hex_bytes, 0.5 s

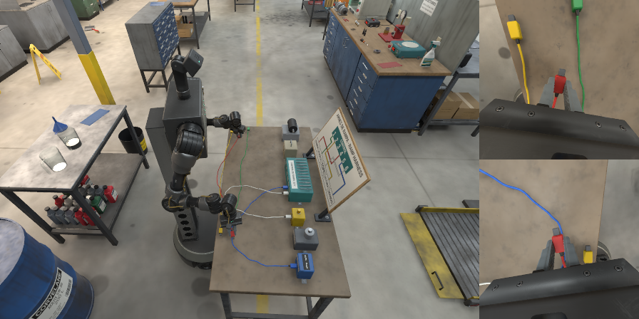R -65 1233 664, 5 96 -26, -98 -1 -19, 19. L -28 1239 1489, 11 97 23, 90 0 -43, 19. Base. Camera 2163, -1 71 70, 100 2 0

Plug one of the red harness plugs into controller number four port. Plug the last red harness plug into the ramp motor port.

44F38E6C693080E3E0FFFA3BACB8257087FBBC9FFF800800800
